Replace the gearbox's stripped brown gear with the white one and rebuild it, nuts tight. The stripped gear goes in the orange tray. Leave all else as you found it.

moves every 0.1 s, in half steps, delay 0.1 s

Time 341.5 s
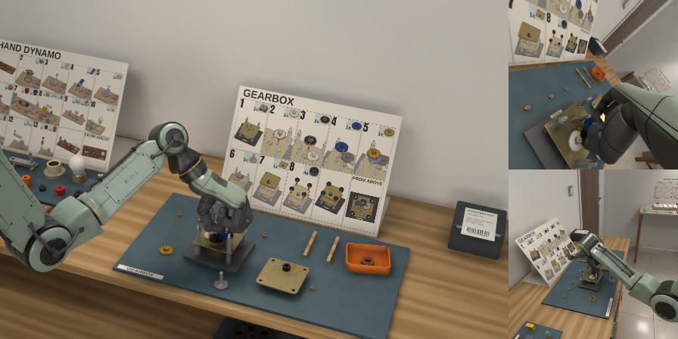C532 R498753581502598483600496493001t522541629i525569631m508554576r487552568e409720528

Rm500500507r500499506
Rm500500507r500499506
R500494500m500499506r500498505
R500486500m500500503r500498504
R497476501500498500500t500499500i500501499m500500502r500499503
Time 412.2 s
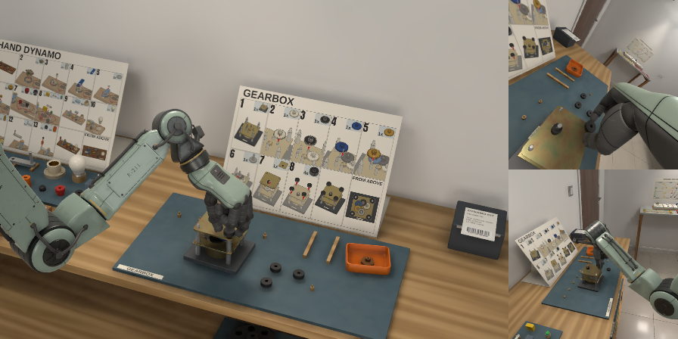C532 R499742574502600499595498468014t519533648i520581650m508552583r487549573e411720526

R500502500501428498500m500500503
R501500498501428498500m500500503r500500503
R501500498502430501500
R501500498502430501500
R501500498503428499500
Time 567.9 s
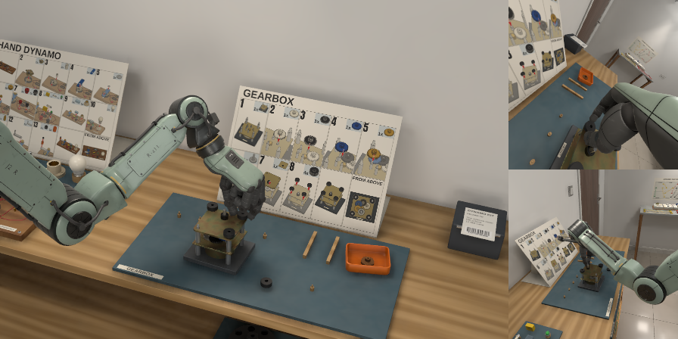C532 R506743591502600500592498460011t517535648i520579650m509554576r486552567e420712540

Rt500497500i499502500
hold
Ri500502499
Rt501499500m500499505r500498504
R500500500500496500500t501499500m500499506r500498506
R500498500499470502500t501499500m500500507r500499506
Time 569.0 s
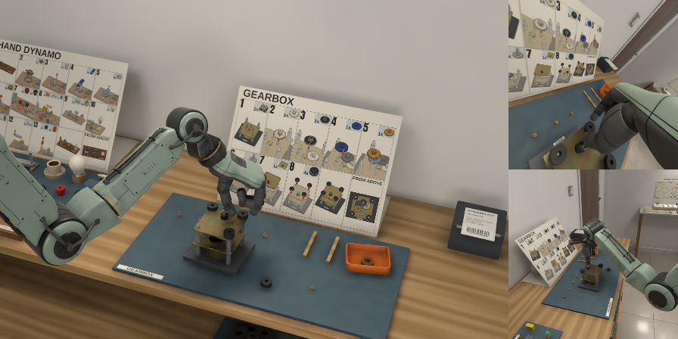C532 R506742591501600500599499517015t520533648i520582650m508552587r486549579e417717531

R499504497500430500500t500504500i501493500
R501502498503432499500t500504499i500495499
R500502500503468499500t500509497i501490497m500500497r500500497
R500500500502524501500t501514496i502485495m500500496r500500496
R499500502502558501500t501515496i503485496m500500496
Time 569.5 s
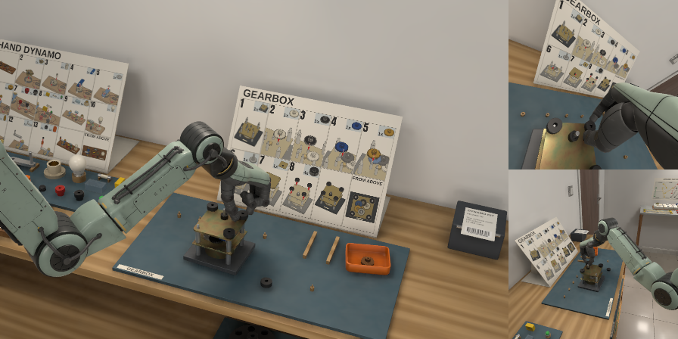C532 R507743591501600501581498559009t520537648i521577650m508552588r486548578e418718524

R497498501500570500500m500500496r500500497
R497498501498572499500t504515496i502486496m500500496r500500497
R500500500498574499500t506514496m500500496r500500497
R500500500500576500500t509514496m500500496r500501497
R498498499497576501500m500500496r500501497
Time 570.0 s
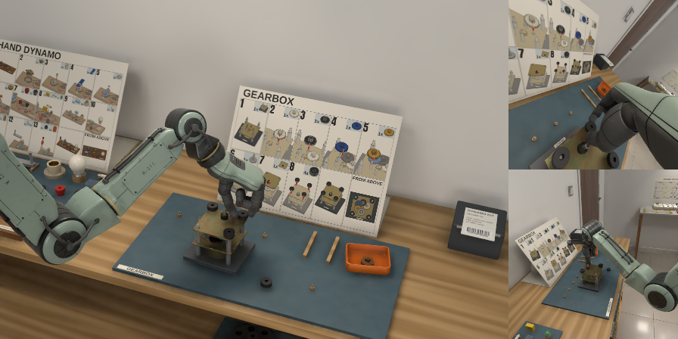C532 R506743591501600500600499496007t514538648i522576650m508553581r487548573e416717531

R498498503497562501500
R500498507498532499500t510513497i501486496m500501497r500501497
R500498504500510500500
Rt511514497m500501498r500501498
hold
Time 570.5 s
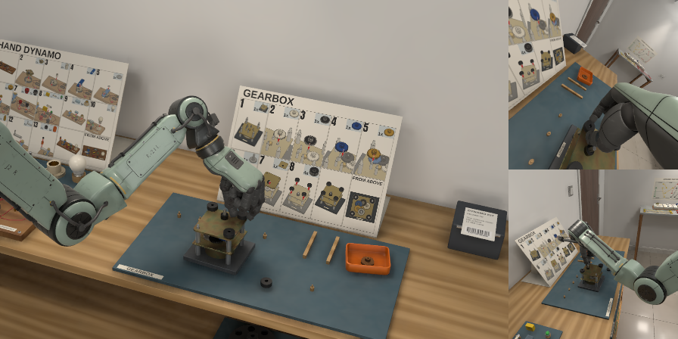C532 R506743591502600500592498460007t515539648i521576650m508554576r486550569e420713539

R500498504500510500500i502487496r500501499
R500500507500534500500t511513497i501488497r500501499
R500500507499554502500t511512497i501489497
R501500505499562502500t510511497i500490497
R502500504500554500500t507509497i501491497
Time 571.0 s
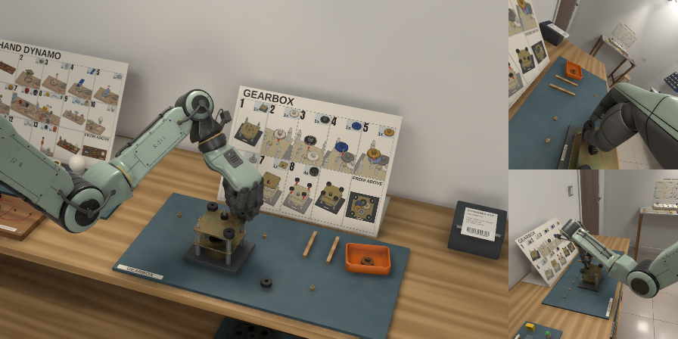C532 R506743591501600499576499435008t518538649i521577650m508554575r486552567e423709545

R501498503500530500500i501492498
R499498502499508502500t505512497i501489497
Rt504514496i502486496
hold
Rt501508498i501491498
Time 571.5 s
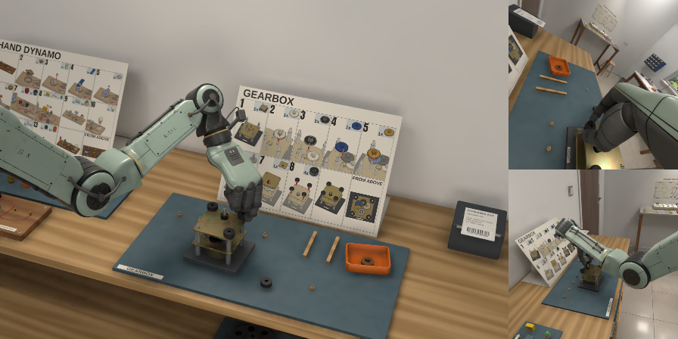C532 R506743592501600499563498422008t522538648i521577650m508554575r486552567e427703550

Rt500501500i500499500
Rt500499500i500501500
hold
Rt500499500i500501500
Rt500499500
Rt500497500i499503500
hold
Rt500497500m500499502r500499502
Rt499498500i500500499m500499507r500498506
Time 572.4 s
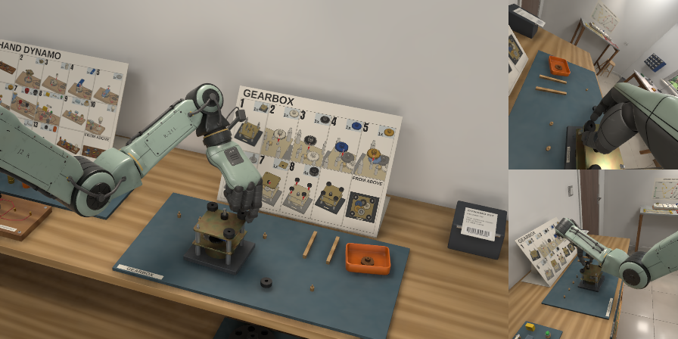C532 R506743592501600499563498422015t522533649i520582650m508554576r486551567e427703550

Rt498498500i500499500m500498509r500497508
Rm500500509r500498508
R500496500m500500506r500499506
R500488500m500500503
R501480498500498500500t500497500i500502499m500500503r500500502
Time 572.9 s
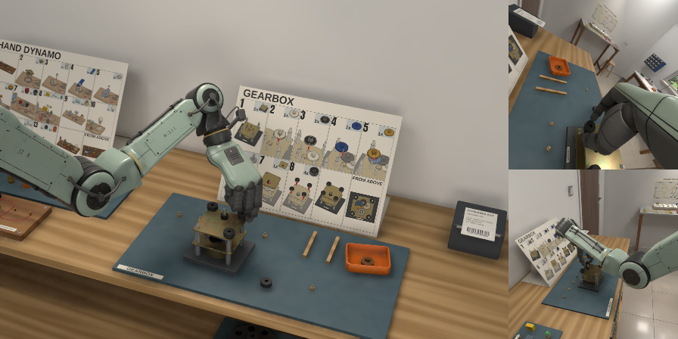C532 R506742592501600499563499422016t520531649i520582650m508552587r487548578e427703550

R502476492500494500500t500496500i500503499
R506478485500486500500
R511486478500476500500
R514494469500464500500
R518502457500456500500
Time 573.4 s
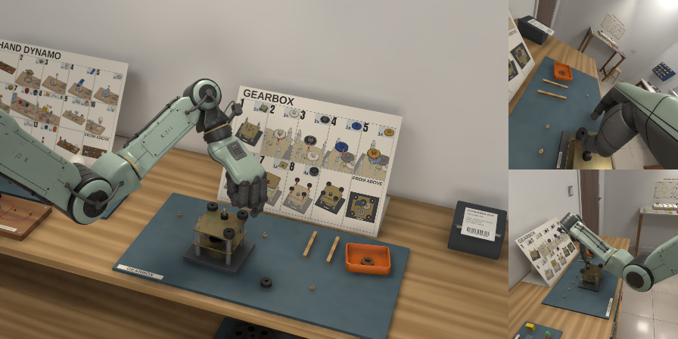C532 R508737588501600499573499432022t520527649i520585649m508552590r487548579e426705547

R521508452500450500500
R520512454500448500500
R519516456501448498500
R521520457501446498500
R520526458501446498500
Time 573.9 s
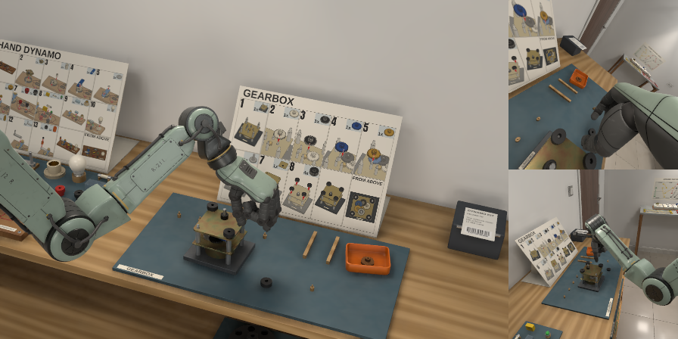C532 R514740575501600499597499475022t520527649i520585649m508552590r487548579e421715531

R517532464500448500500
R513538466500448500500
R514542469503448499500
R513542470503448499500
R513540470500450500500
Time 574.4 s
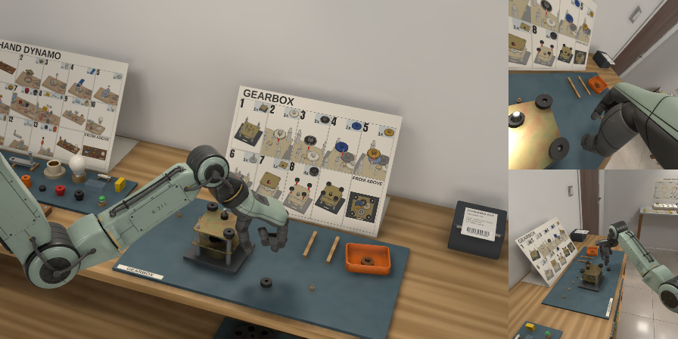C532 R518750566501600500597499526022t520527649i520585649m508552590r487548579e417720518

R514538473500454500500
R511532478502462501500
R506522485502472501500
R503514490501482498500
R501508494500490500500
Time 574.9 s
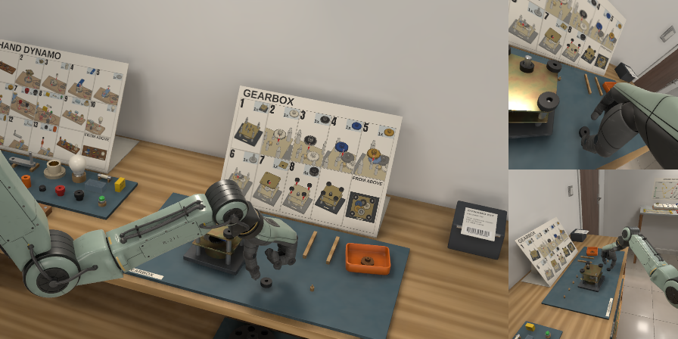C532 R521758560501600501581499559022t520527649i520585649m508552590r487548579e419720512

R499504497500496500500
hold
R500502500500500500500
R500500500
hold
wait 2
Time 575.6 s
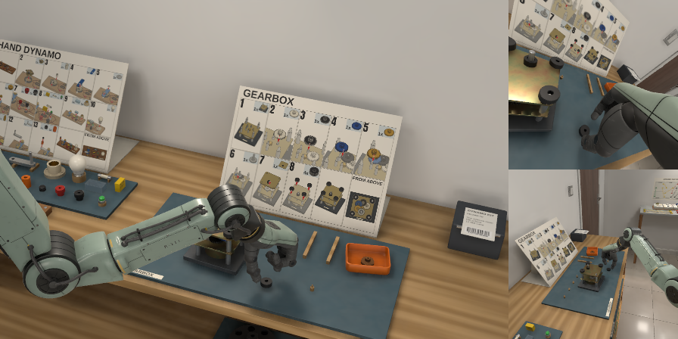C532 R521759559501600501579498561022t520527649i520585649m508552590r487548579e419720511

R497506498t500503500
R495514497i500497500
R497520498
R500522500t499500500i500501500
R500520500t500504499i500498500m500500499
R500516500t500501500i500501500m499500500
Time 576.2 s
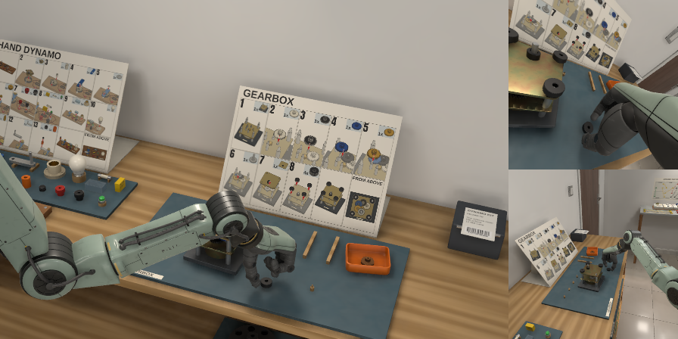C532 R520763559501600501579498561018t520530649i520583649m508552590r487548579e418721511

R500508500t500501500
Rt500506499i500495499m500500498r500501498
Rt501512498i501488498m501500496r500500496
Rt500500501i500500501m500500501r500500501
Ri499504501
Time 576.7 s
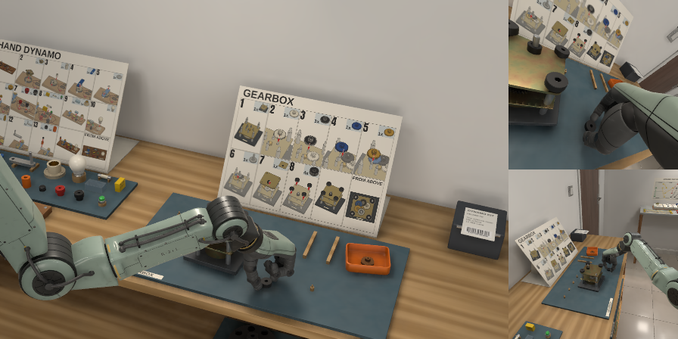C532 R520765559501600501579498561009t520537647i521578649m508552587r487549577e417721511

Rt500502499i500498499m500500501r500500501
Rt501512497i502488497m500500496r500500497
Rt501515496i502485497
Rt500500501i500502500m500501502r500500502
Rt500505499i500497499m500500501r500500501
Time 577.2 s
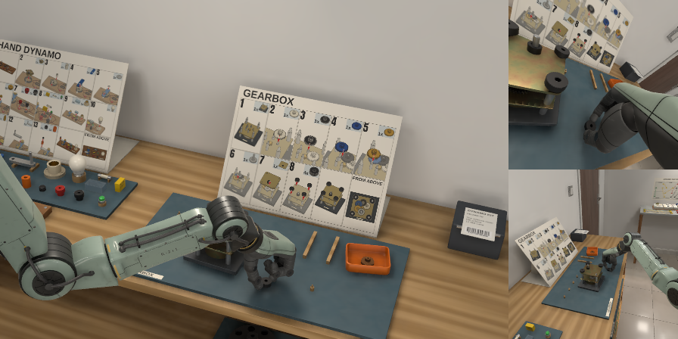C532 R520765559501600501579498561008t520538648i521578649m508552586r487548577e417721511

Rt501511497i501491498m500500497r500501497
R500498500t501512496i501488497m500500496r500500496
R500492500t501512497i502487497m500500496r500500497
R500488500t501512497m500500496r500500497
R500484500r500501497
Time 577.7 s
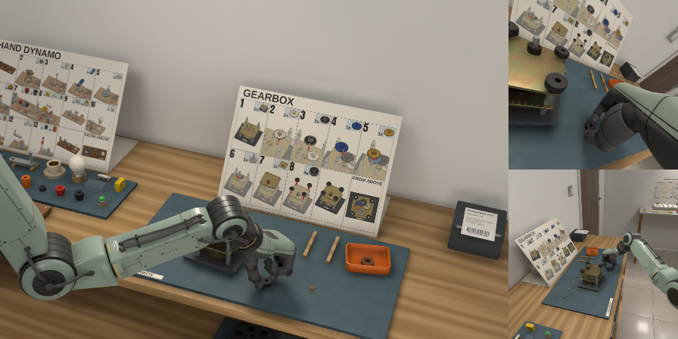C532 R520765559501600501579498561007t520539648i521578649m508552583r487549574e417721511

R500480500m500500496r500501497
R500478500m500500496r500501497
R500480500
R500484500m500501498r500501497
R500490500
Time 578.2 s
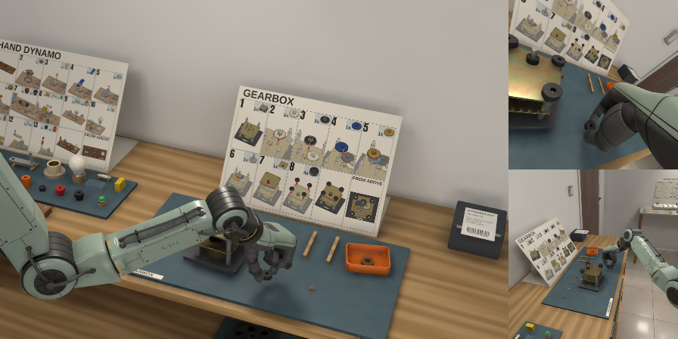C532 R520759559501600501579498561007t520539648i521578649m508552577r486550570e418721511

hold
hold
hold
R495494504500498500500
R489486507500496500500
R477472512500492500500
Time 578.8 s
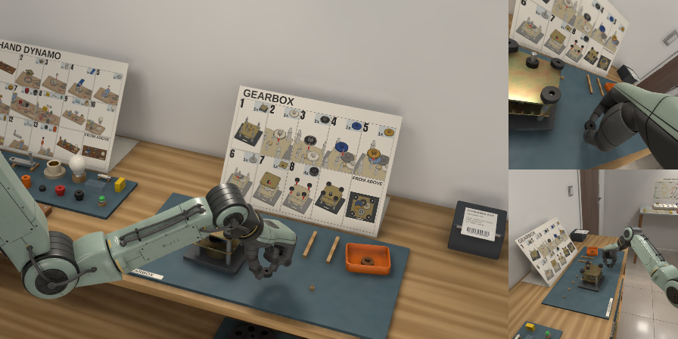C532 R520758559501600501579498562008t520539648i521578649m508553576r486551568e419721511

R466458517499486502500
R455444525499482502500
R448436529500480500500
R450440529500480500500
R452450525499482502500
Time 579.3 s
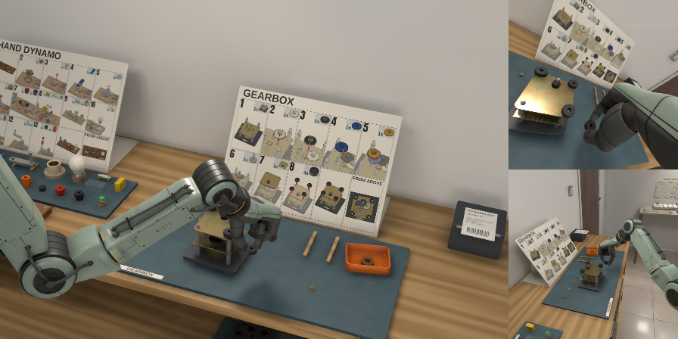C532 R510745565502600501570498572008t520539648i521578649m508553576r486551568e417721512

R451466527501484503500
R445482530501484503500
R435496536499482502500
R427504540500480500500
R434506537502482501500
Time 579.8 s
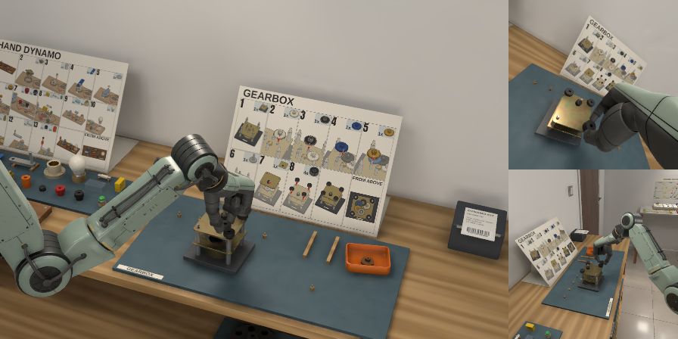C532 R495737573501600501557499582008t520539648i521578649m508553576r486551568e413722514

R445506530501484503500
R463506520501490503500
R479506511502496501500
R492502505500498500500
hold
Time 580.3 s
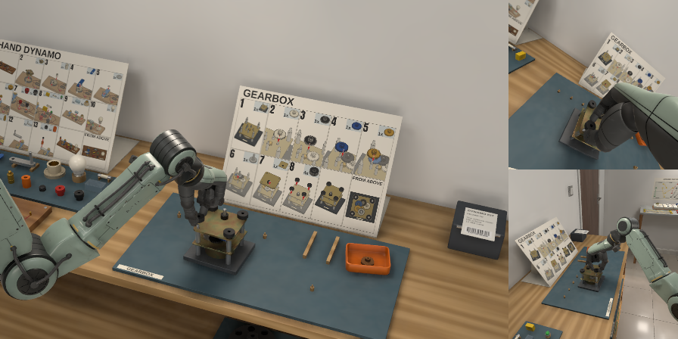C532 R482739580501600501547498588008t520539648i521578649m508553576r486551568e406724514

R500500500
hold
hold
Rt502512497m500501500r500501500
hold
hold
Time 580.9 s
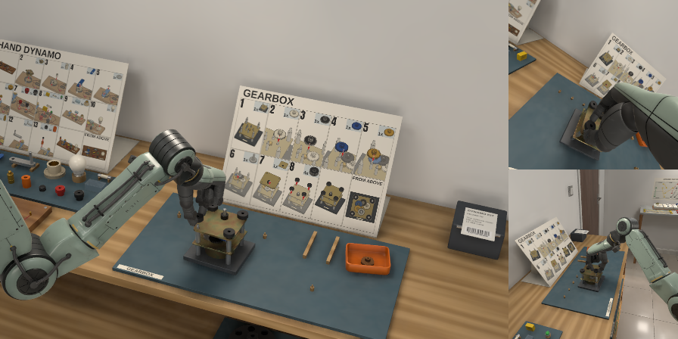C532 R482739581501600501546499589008t520539648i521578649m508554576r486551567e407724514

R501502498
R501506498
R498508499
R498506499
R500506500
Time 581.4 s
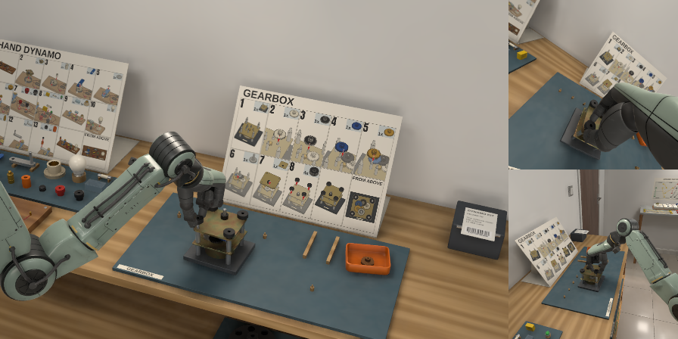C532 R482740580501600501546499589008t520539648i521578649m508554576r486552568e406724513

R500508500
R500508500
R500508500
hold
hold
